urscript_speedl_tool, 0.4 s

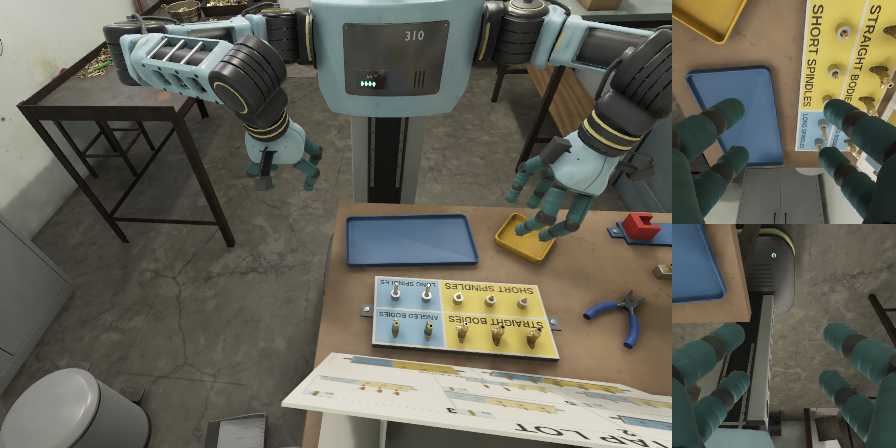R -103 393 478, 4 94 34, -99 0 12, 49, tips 18 -33 131, 19 33 131, -19 33 131, -19 -33 131. L 264 402 373, -29 96 4, -11 0 -99, 49, tips 19 33 131, 19 -33 131, -19 -33 131, -19 33 131. Base. Camera 567, -4 74 67, 100 6 0

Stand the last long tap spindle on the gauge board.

speedl(in_tool([0.000, 0.000, 0.000, 0.00, 0.00, 0.00]), a=5) # right
rq_move(142) # right
set_thumb([0.000, 0.000, 0.000]) # right
set_index([0.000, 0.000, 0.000]) # right
set_middle([0.000, 0.000, 0.000]) # right
set_ring([0.000, 0.000, 0.000]) # right
speedl(in_tool([0.035, -0.014, -0.024, 0.00, 0.00, 0.00]), a=5) # left
rq_move(143) # left
set_thumb([0.000, 0.000, 0.000]) # left
set_index([0.000, 0.000, 0.000]) # left
set_middle([0.000, 0.000, 0.000]) # left
set_ring([0.000, 0.000, 0.000]) # left
set_base([0.000, 0.000, 0.000])
